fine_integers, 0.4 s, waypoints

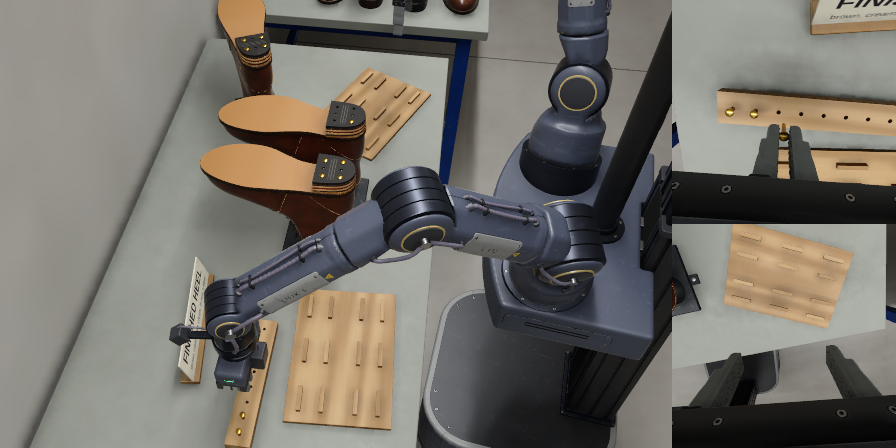R 441 -322 293, 0 0 -100, 1 -100 0, 82. L 525 475 88, 0 0 -100, 13 -99 0, 9. Base. Camera 211 971 1189, 18 -61 -77, -96 -27 -1
44121,-32189,29288,-31366,-90,-36,8209,52501,47509,8764,-31311,-2069,-20,890,0,0,0

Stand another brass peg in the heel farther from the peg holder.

44105,-32254,29274,-31350,-118,-27,8209,51805,36130,19044,-31317,-2039,10,0,7,-11,0
